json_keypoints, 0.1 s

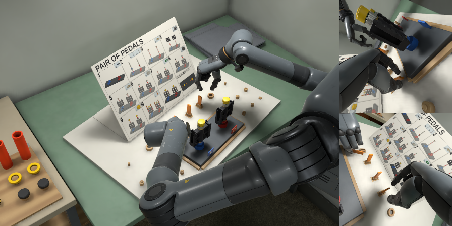R 564 -164 115, 0 1 -100, 83 55 1, 14, tips 17 25 124, 25 67 125, 6 44 75, -13 40 67. L 533 61 35, 34 -15 -93, 2 99 -15, 6, tips 16 -30 124, 25 -62 125, 6 -44 75, -13 -41 66. Base. Camera -33 740 1045, 46 -54 -71, -75 -66 0
{"right": {"points": [563.6, -165.0, 235.5, 549.6, -173.3, 115.4, 577.7, -154.6, 115.6], "thumb": [17.0, 25.2, 123.9], "index": [25.3, 67.2, 125.1], "middle": [5.6, 43.8, 74.8], "ring": [-13.1, 40.2, 66.9]}, "left": {"points": [491.6, 78.3, 146.4, 533.0, 73.7, 33.1, 532.4, 47.7, 37.0], "thumb": [16.5, -30.2, 123.7], "index": [24.9, -62.0, 125.0], "middle": [5.6, -44.0, 75.1], "ring": [-13.2, -40.7, 66.3]}, "base": [0.0, 0.0, 0.000]}

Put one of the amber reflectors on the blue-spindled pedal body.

{"right": {"points": [563.5, -165.1, 235.7, 549.5, -173.3, 115.6, 577.6, -154.6, 115.8], "thumb": [17.3, 25.7, 123.9], "index": [25.8, 66.7, 125.2], "middle": [5.6, 43.8, 75.5], "ring": [-13.1, 40.2, 67.0]}, "left": {"points": [492.4, 78.2, 140.4, 533.9, 73.7, 27.1, 533.3, 47.6, 31.0], "thumb": [16.4, -30.4, 123.4], "index": [24.9, -62.3, 124.8], "middle": [5.6, -44.0, 74.8], "ring": [-13.2, -40.7, 65.5]}}
